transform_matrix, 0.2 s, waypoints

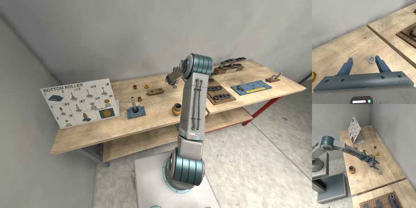R 754 -202 106, 69 -35 -63, -45 -90 0, 69. Base. Camera 0 132 700, 64 -15 -75, -23 -97 0
matrix: 0.566 -0.446 0.693 0.754 -0.282 -0.895 -0.345 -0.202 0.775 0.000 -0.632 0.106; gripper: 0.069
base: 0.000 0.000 0.000

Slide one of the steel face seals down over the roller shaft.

matrix: 0.547 -0.499 0.672 0.759 -0.316 -0.866 -0.386 -0.224 0.775 -0.001 -0.632 0.076
